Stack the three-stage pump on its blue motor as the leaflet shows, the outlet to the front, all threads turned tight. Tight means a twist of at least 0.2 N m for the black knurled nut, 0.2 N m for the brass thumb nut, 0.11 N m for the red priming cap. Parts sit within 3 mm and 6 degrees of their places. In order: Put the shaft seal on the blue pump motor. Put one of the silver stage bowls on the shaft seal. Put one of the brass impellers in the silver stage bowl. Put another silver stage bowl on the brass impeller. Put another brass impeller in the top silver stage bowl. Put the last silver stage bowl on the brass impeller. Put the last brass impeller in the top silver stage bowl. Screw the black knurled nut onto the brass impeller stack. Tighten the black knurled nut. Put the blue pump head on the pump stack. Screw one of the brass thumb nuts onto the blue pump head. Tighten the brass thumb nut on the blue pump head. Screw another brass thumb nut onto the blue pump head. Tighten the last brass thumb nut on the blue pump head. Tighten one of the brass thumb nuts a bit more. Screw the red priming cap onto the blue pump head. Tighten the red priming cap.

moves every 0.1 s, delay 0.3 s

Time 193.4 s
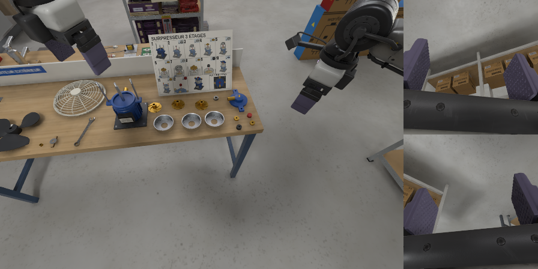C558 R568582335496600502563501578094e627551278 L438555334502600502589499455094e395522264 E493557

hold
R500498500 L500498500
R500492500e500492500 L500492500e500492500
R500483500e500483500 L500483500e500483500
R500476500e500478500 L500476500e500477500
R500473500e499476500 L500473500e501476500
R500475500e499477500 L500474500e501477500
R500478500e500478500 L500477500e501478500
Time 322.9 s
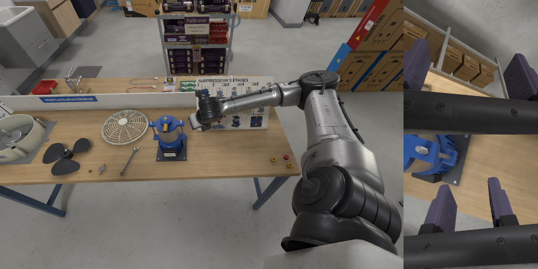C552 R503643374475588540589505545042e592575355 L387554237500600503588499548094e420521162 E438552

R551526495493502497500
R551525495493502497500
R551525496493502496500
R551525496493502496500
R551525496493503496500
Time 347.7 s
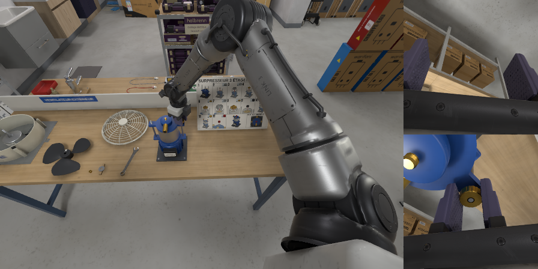C552 R479643381499600500566500575025e523535350 L387554237500600503588499548094e420521162 E438552

R502500498499557500500e501499500
R501500498499557500500e501499500
R501500498499558500500e502500501
R501500498499558500500e502500501
R501500499499557500500e501500500
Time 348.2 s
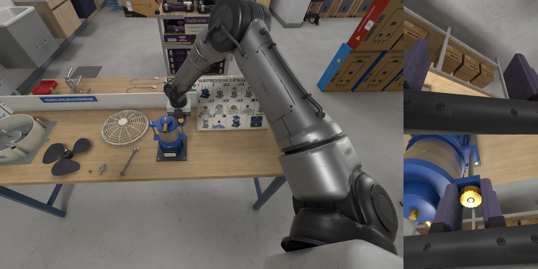C552 R479643381500600501598501479025e522535349 L387554237500600503588499548094e420521162 E438552

R501500499499557500500e501500500
R500500499499557500500
R500500499499553500500e493496495
R500500499500542500500e500499500
R500499499500528500510e505501503
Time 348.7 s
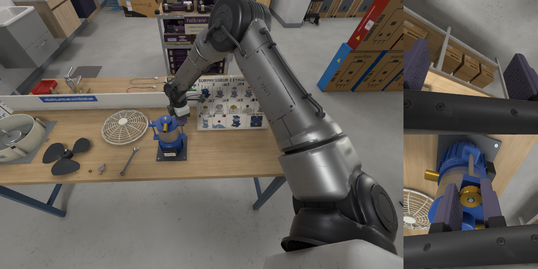C552 R479643381500600500528500404025e521534349 L387554237500600503588499548094e420521163 E438552

R500499499499513500509
hold
hold
hold
R500500500
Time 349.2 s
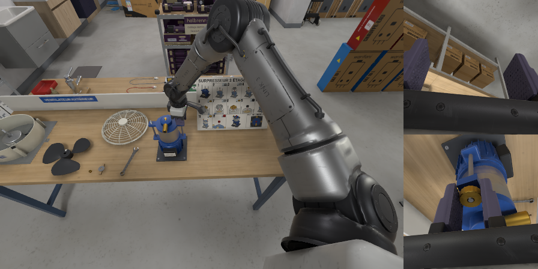C552 R479643381500600500484500401026e521534349 L387554237500600503588499548094e420521162 E438552

hold
hold
R500500500500482500500
R500500500500462500500e519509511
R501501501501450500500
R501500501501445500500e522512512
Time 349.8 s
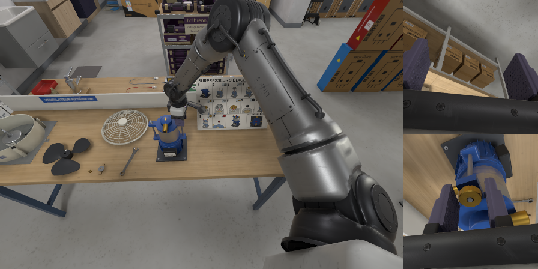C552 R479643381500600499495499400034e522535349 L387554237500600503588499548094e420521162 E438552

R499500500500442500500
R500500500500441500500
R500500500500442501500
R500500500500444500500
R500500500500443500500
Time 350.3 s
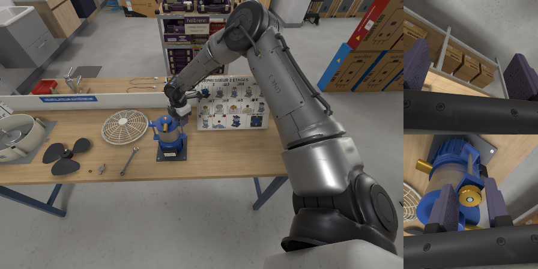C552 R479643381500600500582500443034e533541355 L387554237500600503588499548094e420521163 E438552

R500500500500442500500
R501501500500442500500
R500500500500441501500
R500500500500441501500
R500500500500441500500
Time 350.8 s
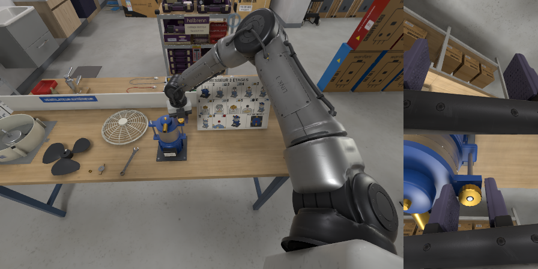C552 R479643381500600500590500544034e539546358 L387554237500600503588499548094e420521162 E438552

R500500500500441500500e499500500
R500500500500441500500
R499500500501441501500e499497499
R500501500500442500500
R499499500500441500500e499500500
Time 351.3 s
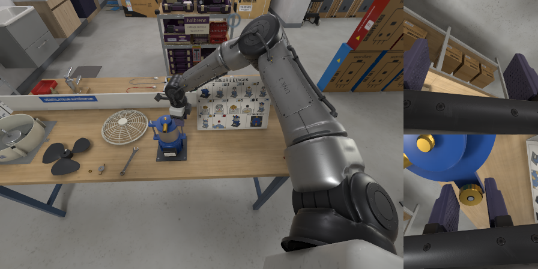C552 R479643381500600500501500600034e541548359 L387554237500600503588499548094e420521162 E438552

R500500501500441500500e500500500
R500500500500441500500e499498499
R501500500500441500500e500500500
R500500500500441500500e501500500
R500500500500443500500e500500500
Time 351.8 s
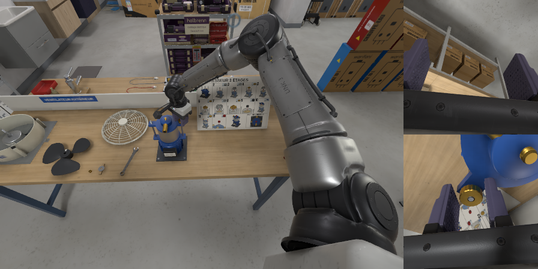C552 R479643381500600500412500547034e541548359 L387554237500600503588499548094e420521162 E438552

R500500500500452500500e498498499
R500500500500464500466e496495498
R500500500500480500500
hold
hold
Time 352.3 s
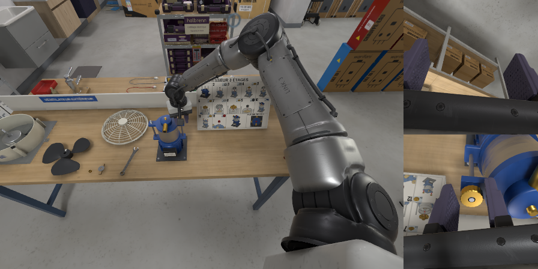C552 R480643381500600500409500458034e541547359 L387554237500600503588499548094e420521163 E438552

hold
hold
hold
hold
R500500501500518500500
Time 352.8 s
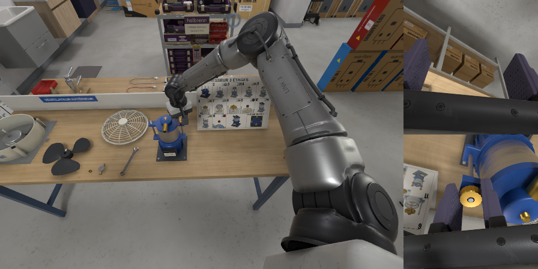C552 R479643381500600500412500452026e540547359 L387554237500600503588499548094e420521163 E438552

R500500500500538500500
R501500501500551500500
R501500501500557500500
R501500501500560500500
R501500500500561500500
R501500500500561500500
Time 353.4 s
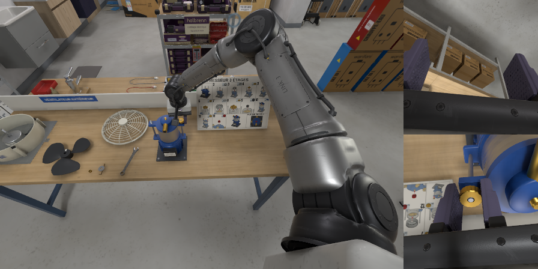C552 R479643381500600500400500507026e537543357 L387554237500600503588499548094e420521163 E438552

R501500500500561500500
R502500500500561499500
R502500500499560499500e479489489
R502500500499559499500
R502500500500558499500e485493491
